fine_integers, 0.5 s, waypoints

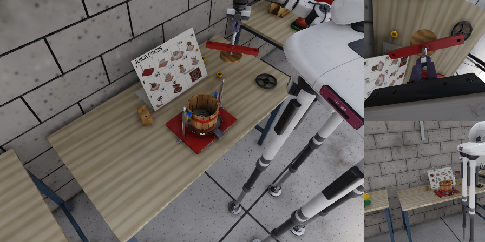R 731 25 1033, -1 -1 -100, -61 -79 1, 12. Base. Camera -228 721 1806, 54 -22 -81, -38 -93 0
73096,2467,103298,29648,-10023,-41,1185,0,0,0

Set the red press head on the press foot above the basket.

61585,15558,115705,31111,-3536,30,0,-4,16,0
